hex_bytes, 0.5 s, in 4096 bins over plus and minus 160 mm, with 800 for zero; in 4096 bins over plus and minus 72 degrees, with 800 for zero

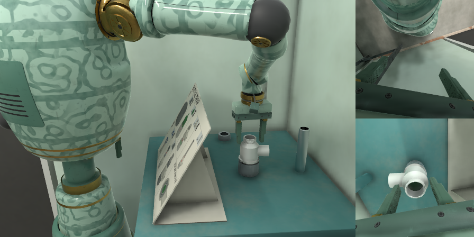R 211 414 861, 0 100 0, -100 0 -8, 62. L -303 540 1060, 0 100 0, -86 1 50, 110. Base. Camera 537, -2 36 93, 100 4 0

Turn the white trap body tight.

8028017FB7FE8034CE704800800800800800800000800800800
